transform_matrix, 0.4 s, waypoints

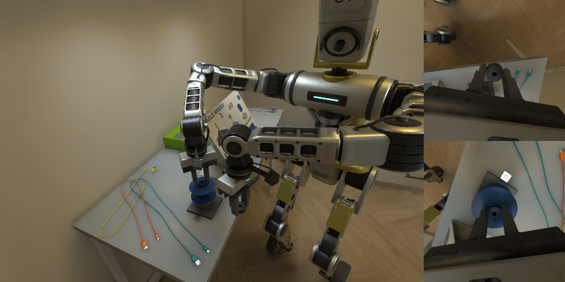R 482 -217 114, 0 0 -100, 91 -41 0, 27. L 490 -40 133, 0 0 -100, 100 1 0, 32. Base. Camera 794 231 575, -56 -67 -49, -73 68 -10
right matrix: 0.409 0.913 -0.001 0.482 0.913 -0.409 0.000 -0.217 0.000 -0.001 -1.000 0.114; gripper: 0.027
left matrix: -0.009 1.000 0.002 0.490 1.000 0.009 -0.002 -0.040 -0.002 0.002 -1.000 0.133; gripper: 0.032
base: 0.000 0.000 0.000

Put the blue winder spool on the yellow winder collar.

right matrix: 0.409 0.913 -0.001 0.482 0.913 -0.409 0.001 -0.217 0.001 -0.001 -1.000 0.088; gripper: 0.001
left gripper: 0.022
